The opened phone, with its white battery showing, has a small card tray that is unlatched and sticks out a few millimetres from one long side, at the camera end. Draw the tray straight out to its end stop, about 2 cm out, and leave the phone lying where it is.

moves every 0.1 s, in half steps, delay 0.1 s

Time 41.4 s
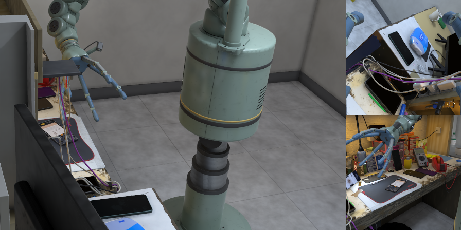C529 R462704624545543422413503451182t500400692i595469692m559581692r441581692l405469692e456628696

hold
Rt500511505i495502503m497495503r503495503l505502503
Rt500553514i474508510m484478510r516478510l526508510
Rt500598508i444518514m465452514r535452514l556518514
Rt500624482i434522510m457441509r543441509l566522510
Rt500607459i442519501m464451502r536451502l558519501
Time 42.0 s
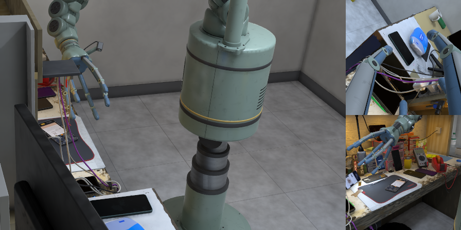C529 R462704624545543422413503451074t500483705i554482705m533546705r467546705l446482705e456628696

Rt500561466i468510498m481474498r519474498l532510498
Rt500514491i489504499m493491499r507491499l511504499
Rt500496503i498501499m499499499r501499499l502501499
Rt500485511i495502488m497496487r503496487l505502488
Rt500462518i496501461m496494462r504494462l504501461
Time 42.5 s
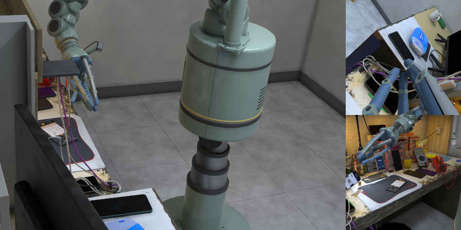C529 R462704624545543422413503451041t500559672i510497703m506508704r494508704l490497703e456628696

Rt500453517i500500439m501502440r499502440l500500439
Rt500459510i508497446m505506446r495506446l492497446
Rt500470510
Rt500461520m499499483r501499483
Rt500489502i502499496m501501495r499501495l498499496
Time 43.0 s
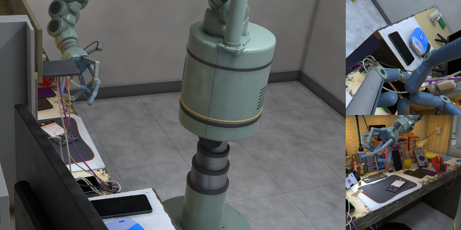C529 R462704624545543422413503451013t500508691i514496635m509512637r491512637l486496635e456628696

Rt500495500i501500498
R499502502501504498500t500497500
R497506505503508495500m500500499r500500499
R496510509504514493500
R495516514507520488500
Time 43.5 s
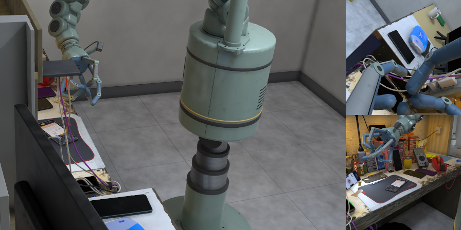C529 R461705625543543421411505455009t500500691i515495633m509513633r491513633l485495633e456628697

R497520519511526485500
R497522521512528483500
R497522523512530481500
R496524524512530481500
R496520524512530481500
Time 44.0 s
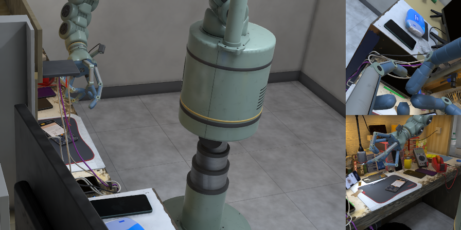C529 R460710629530545416405523479009t500500691i515495633m509513633r491513633l485495633e459629704

R495520522514530482500
R499520521512530481500
R495522522512530481500
R497524521512530481500
R497524519512530483500
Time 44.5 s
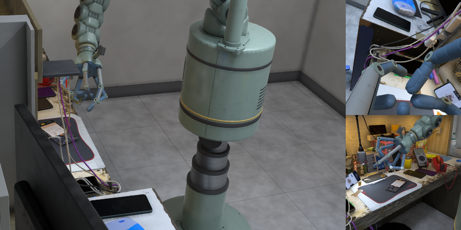C529 R457716635514550415409540508009t500500691i515495633m509513633r491513633l485495633e463628712

R497520519510532481500
R495520520508532482500
R495520520508532482500
R493522520508532482500
R497520519507530480500
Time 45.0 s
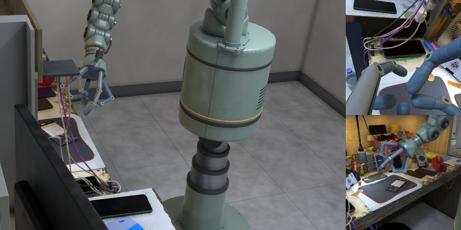C529 R455722640499555417423553536009t500500691i515495633m509513633r491513633l485495633e468629719

R495522522508532482500
R493522522506532482500
R497522521503532481500
R498522519503532481500
R497524519503532481500
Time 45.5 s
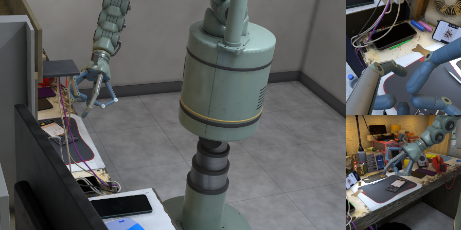C529 R453729647484561422450563560009t500500691i515495633m509513633r491513633l485495633e475632726

R495522520502532481500
R495524522502534483500
R497522521500534484500e525518519
R498522519500532482500e519516512
R497524521500532482500e519516512
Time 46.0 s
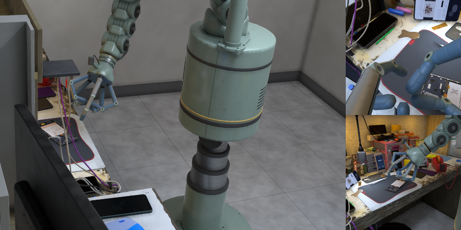C529 R451735653472565429480568570009t500500691i515495633m509513633r491513633l485495633e481637730

R495522520498534484500e523518511
R495522520496534484500e523518511
R493522520496534483500e522520507
R494522518494534483500e517518504
R494522518494534485500e511518502
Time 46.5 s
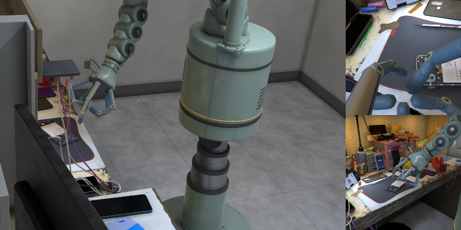C529 R449741658462567436510571569009t500500691i515495633m509513633r491513633l485495633e485641732

R495522520494534485500e508516500
R494522518494534485500e507518496
R496522517495532487500e503516497
R498522517495528489500e499516496
R498518517496524491500e497512497
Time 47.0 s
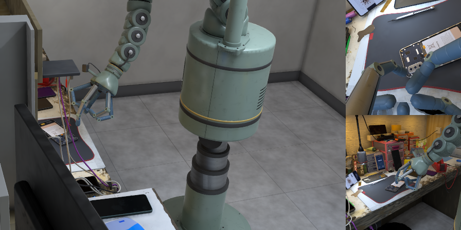C529 R447747664453570446541571557009t500500691i515495633m509513633r491513633l485495633e487647732

R495514514496520493500e497508495
R497510511497514495500e497506497
R498506507497510497500e495504497
hold
hold
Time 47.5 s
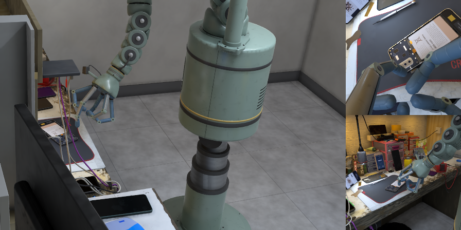C529 R446750666450571450550571550009t500500691i515495633m509513633r491513633l485495633e486648731

R500500500
hold
hold
R494508501
R490518502502502500500e476506477
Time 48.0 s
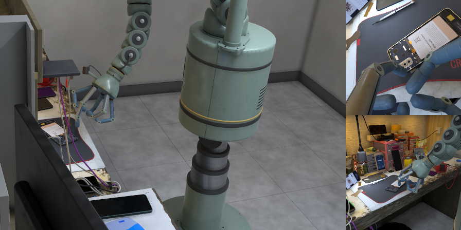C529 R446750666450571450550571550009t500500691i515495633m509513633r491513633l485495633e486648731

R488528503
R492532502
R496528501
R498520499
R500512500
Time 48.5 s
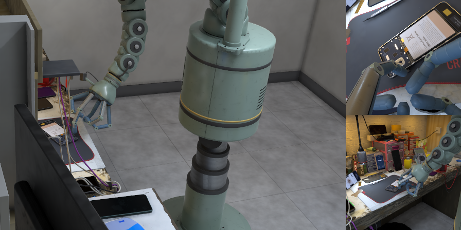C529 R444757667450571451551570550009t500500691i515495633m509513633r491513633l485495633e480651725

R500512500
hold
R500506500
R502504501
R503504503
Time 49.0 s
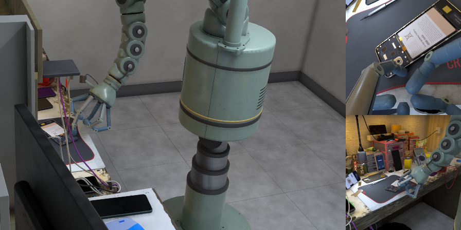C529 R444758667449571451551571550009t500499691i515495633m509513633r491513633l485495633e480653723

R505502505
R505502505
R505502505t500502500
R508502506
R508502508t500503499
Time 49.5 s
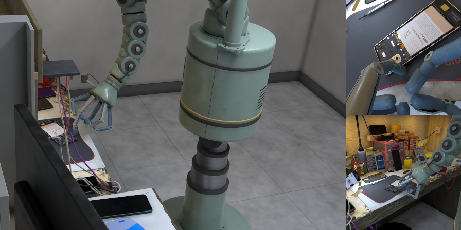C529 R445759668449571451551570550010t500498693i515495633m509513633r491513633l485495633e480654724

R508502508t500504498
R508500506t500505498
R505500505t500505498
R505502503t500505498
hold
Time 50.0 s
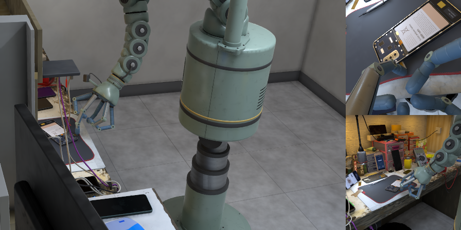C529 R447758669449571451551570550009t500499692i515495633m509513633r491513633l485495633e482654727

R502502501t500505498
hold
Rt500504498
hold
Rt500504498
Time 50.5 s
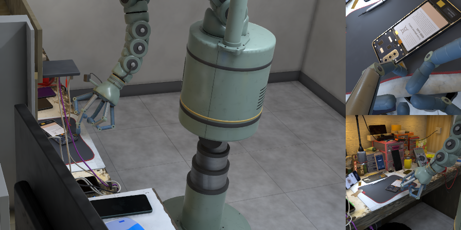C529 R447758670449571451551570550009t500500692i515495633m509513633r491513633l485495633e483654728

R500500500
R500498498498500500500
R500494498
R500488500t500502499
R502474501
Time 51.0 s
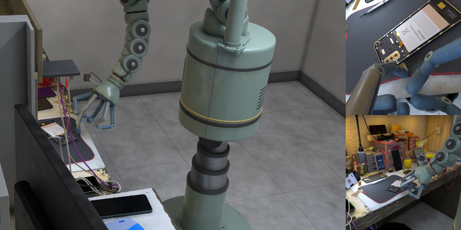C529 R447757670449571451550571549011t500504690i515495633m509513633r491513633l485495633e483653729

R505460505t500497501e508470531
R509444512e516462548
R518432522t500497501
R526430522498498499500
R527434524
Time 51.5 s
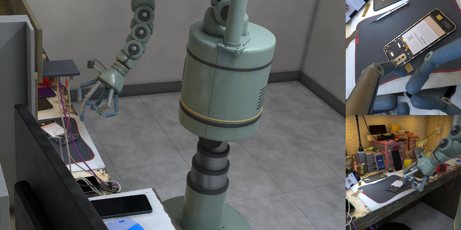C529 R450745673449571451551571549009t500500691i515495633m509513633r491513633l485495633e488646739

R522450521
R514466515
R508482506
R503494503
hold
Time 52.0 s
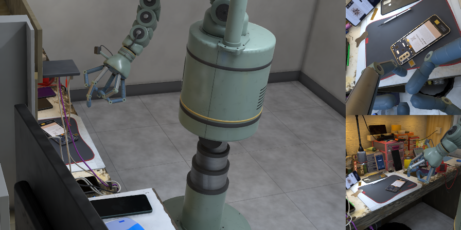C529 R454735676450571450551571549009t500500691i515495633m509513633r491513633l485495633e494638748

hold
hold
Rt500495502i501500506m501501506r499501506l499500506
Rt500471508i512496530m508511530r492511530l488496531
Rt500437508i543486553m526536553r474536553l458486553
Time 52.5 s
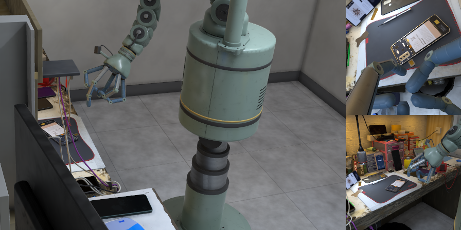C529 R454735677450571450551571549014t500496693i516495638m510514639r490514639l484495638e494638748

Rt500420500i562480547m538552547r462552547l439480547
Rt500441494i556482523m534547523r466547523l444482523
Rt500467491m518525504r482525504
Ri516495499m510514499r490514499l484495499
hold
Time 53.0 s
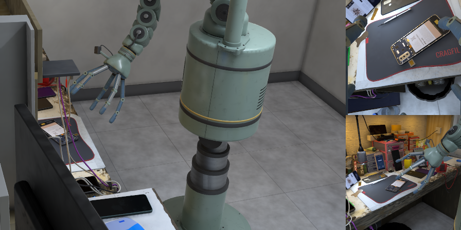C529 R454735677450571450551571549176t500403693i589471693m555575693r445575693l411471693e494638748

Rm503504499r497504499
Rt500499500
hold
hold
hold
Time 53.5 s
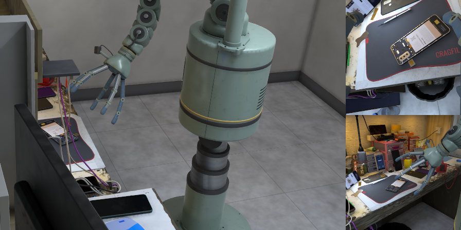C529 R454735677450571450551571549182t500399691i595469692m559581692r441581692l405469692e494638748

hold
hold
hold
hold
hold
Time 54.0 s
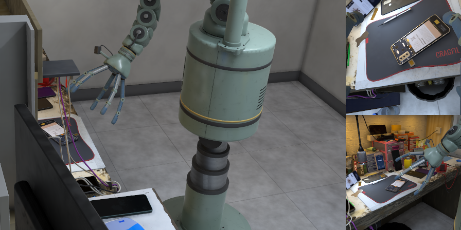C529 R454735677450571450551571549182t500400691i595469692m559581692r441581692l405469692e494638748

hold
hold
hold
hold
hold
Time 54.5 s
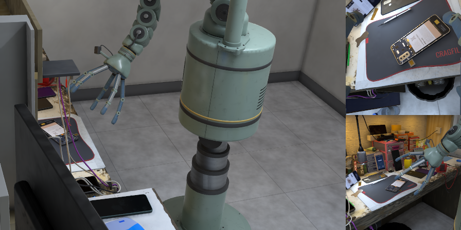C529 R454735677450571450551571549182t500400691i595469692m559581692r441581692l405469692e494638748

done
